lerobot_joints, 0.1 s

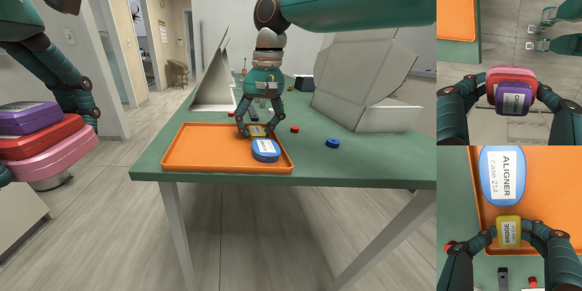R joints 82 33 -64 67 77 -88 -41, 563 -99 22, 1 1 -100, 0 100 1, 35, tips 0 -27 145, 12 25 146, -12 25 147. L joints 74 64 -52 131 92 -99 82, 337 175 121, -1 0 -100, -100 0 1, 73, tips 0 47 145, 12 -43 147, -12 -43 147. Torso joints 476. Base. Head 0 32. Camera 198 0 201, 85 0 -52, 0 -100 0
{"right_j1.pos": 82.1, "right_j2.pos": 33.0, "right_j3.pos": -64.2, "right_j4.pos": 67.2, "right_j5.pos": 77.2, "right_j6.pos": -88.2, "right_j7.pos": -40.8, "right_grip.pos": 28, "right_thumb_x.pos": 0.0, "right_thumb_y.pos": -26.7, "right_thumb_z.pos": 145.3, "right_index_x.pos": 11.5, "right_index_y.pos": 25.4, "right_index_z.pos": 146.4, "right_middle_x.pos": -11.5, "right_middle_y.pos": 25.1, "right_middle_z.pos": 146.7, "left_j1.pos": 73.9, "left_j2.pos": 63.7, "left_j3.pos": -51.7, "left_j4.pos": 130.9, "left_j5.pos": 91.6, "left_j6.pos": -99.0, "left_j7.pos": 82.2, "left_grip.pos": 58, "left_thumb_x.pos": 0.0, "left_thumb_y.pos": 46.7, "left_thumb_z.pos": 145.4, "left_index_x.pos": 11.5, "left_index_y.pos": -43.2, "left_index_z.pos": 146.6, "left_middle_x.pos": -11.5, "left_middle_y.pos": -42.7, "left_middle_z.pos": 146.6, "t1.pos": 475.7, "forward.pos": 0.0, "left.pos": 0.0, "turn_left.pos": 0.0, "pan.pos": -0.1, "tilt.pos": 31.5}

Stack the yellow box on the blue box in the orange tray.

{"right_j1.pos": 83.8, "right_j2.pos": 34.4, "right_j3.pos": -62.8, "right_j4.pos": 69.3, "right_j5.pos": 78.4, "right_j6.pos": -91.0, "right_j7.pos": -39.2, "right_grip.pos": 16, "right_thumb_x.pos": 0.0, "right_thumb_y.pos": -15.8, "right_thumb_z.pos": 141.9, "right_index_x.pos": 11.5, "right_index_y.pos": 16.8, "right_index_z.pos": 144.4, "right_middle_x.pos": -11.5, "right_middle_y.pos": 16.0, "right_middle_z.pos": 144.7, "left_j1.pos": 74.0, "left_j2.pos": 63.7, "left_j3.pos": -51.6, "left_j4.pos": 130.9, "left_j5.pos": 91.7, "left_j6.pos": -99.0, "left_j7.pos": 82.3, "left_grip.pos": 46, "left_thumb_x.pos": 0.0, "left_thumb_y.pos": 34.8, "left_thumb_z.pos": 144.5, "left_index_x.pos": 11.5, "left_index_y.pos": -33.8, "left_index_z.pos": 145.8, "left_middle_x.pos": -11.5, "left_middle_y.pos": -33.3, "left_middle_z.pos": 145.7, "t1.pos": 475.8, "forward.pos": 0.0, "left.pos": 0.0, "turn_left.pos": 0.0, "pan.pos": 0.0, "tilt.pos": 31.5}
